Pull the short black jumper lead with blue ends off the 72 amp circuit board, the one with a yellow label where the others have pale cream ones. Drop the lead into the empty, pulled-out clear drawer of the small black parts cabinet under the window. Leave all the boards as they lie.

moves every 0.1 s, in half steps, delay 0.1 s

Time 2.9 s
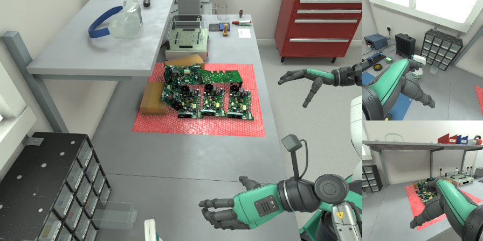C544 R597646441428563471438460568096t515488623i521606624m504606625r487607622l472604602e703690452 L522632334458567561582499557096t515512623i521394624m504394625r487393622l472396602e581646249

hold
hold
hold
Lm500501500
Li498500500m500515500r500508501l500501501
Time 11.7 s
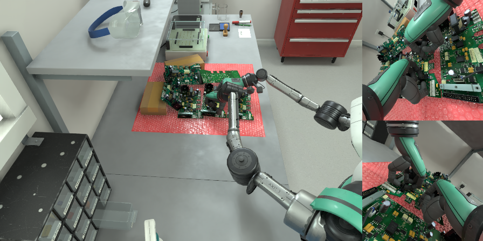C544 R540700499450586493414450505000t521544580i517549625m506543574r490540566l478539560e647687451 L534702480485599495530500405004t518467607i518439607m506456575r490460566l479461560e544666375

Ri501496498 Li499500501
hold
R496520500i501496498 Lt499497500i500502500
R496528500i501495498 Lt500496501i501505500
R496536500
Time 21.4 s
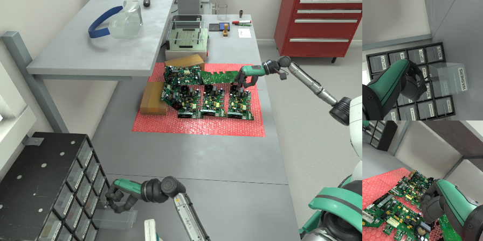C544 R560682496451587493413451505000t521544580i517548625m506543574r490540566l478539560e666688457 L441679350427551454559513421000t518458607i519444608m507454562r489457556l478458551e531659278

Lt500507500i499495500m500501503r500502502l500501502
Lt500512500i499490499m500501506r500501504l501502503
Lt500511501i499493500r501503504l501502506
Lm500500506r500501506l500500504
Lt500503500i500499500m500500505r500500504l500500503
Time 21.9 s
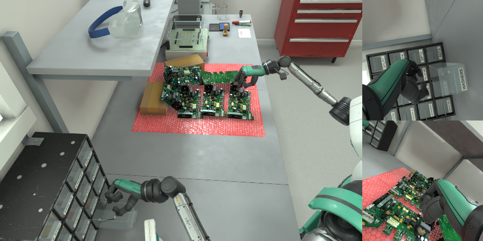C544 R560682496451587493413451505000t521544580i517548625m506543574r490540566l478539560e666688457 L441679350427551454559513421010t518470607i517434608m507455568r490460560l478460555e531659278

L504496504500502498500m500501505r500500504l500500502
L515488515500502494500
L528484530503502492500r500500502l501500501
L543486549503504490500l501500501
L550492560503504490500r500500501
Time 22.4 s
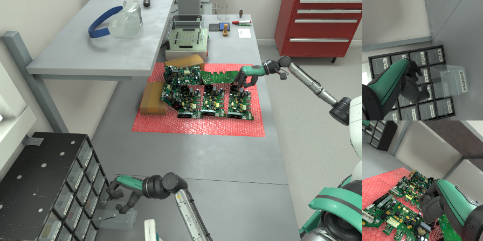C544 R560682496451587493413451505000t521544580i517548625m506543574r490540566l478539560e666688457 L445677354429554456559512420012t518472607i518434608m507457574r490460565l478460558e529659281

L550496560501504490500
L542498553501502492500l500501501
L533498540500502494500
L522500526502502496500
L511498511
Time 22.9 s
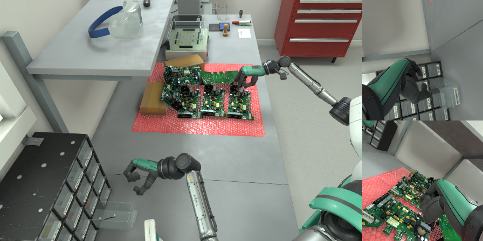C544 R560682496451587493413451505000t521544580i517548625m506543574r490540566l478539560e666688457 L456676368432560458557508418012t518472607i518434608m507457574r490460566l479461560e526659287

hold
hold
hold
hold
hold
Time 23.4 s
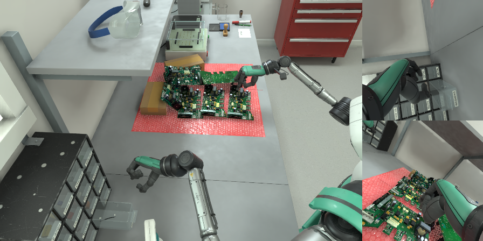C544 R560682496451587493413451505000t521544580i517548625m506543574r490540566l478539560e666688457 L457676369432560459557508418012t518472607i518434608m507457574r490460566l478461560e526659287

L500500500
hold
hold
hold
hold
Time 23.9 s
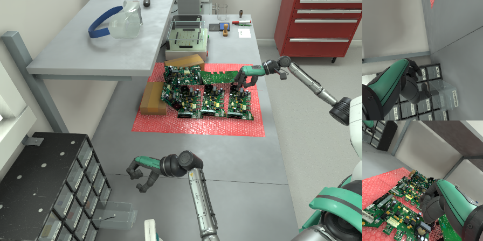C544 R560682496451587493413451505000t521544580i517548625m506543574r490540566l478539560e666688457 L457676369432560459557508418012t518472607i518434608m507457574r490460566l478461560e526659287

done
